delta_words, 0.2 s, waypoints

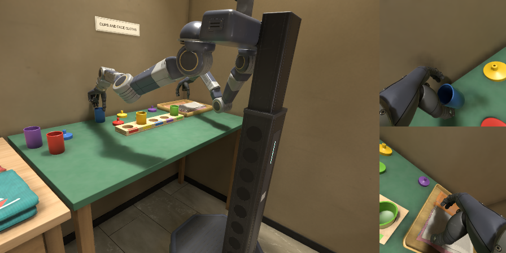R -28 280 1451, 0 100 0, -77 0 64, 76, tips 15 1 124, 24 92 126, 6 92 125, -10 41 66, -22 39 60. L -497 328 1182, -5 100 5, 76 7 -64, 76, tips 15 -1 125, 24 -92 126, 6 -92 125, -10 -40 66, -21 -39 60. Base. Camera 417, 2 33 94, 100 -7 0

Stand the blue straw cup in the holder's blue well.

R right 0 open 1t500500500i500500500m500500500r500500500l500500500 L down 18 tipnear 1 close 1t500500500i500500500m500500500r500500500l500500500 B500500500
